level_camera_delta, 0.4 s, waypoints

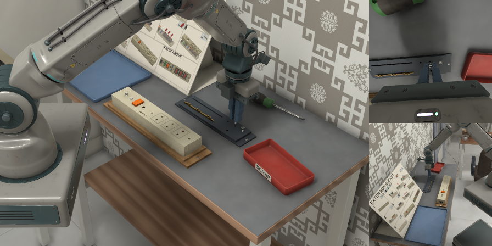R 123 905 1229, 0 100 0, 66 0 -75, 8. Base. Camera 951, -1 60 80, 100 1 0

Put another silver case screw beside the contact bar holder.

R498510504485500486492 B500500500
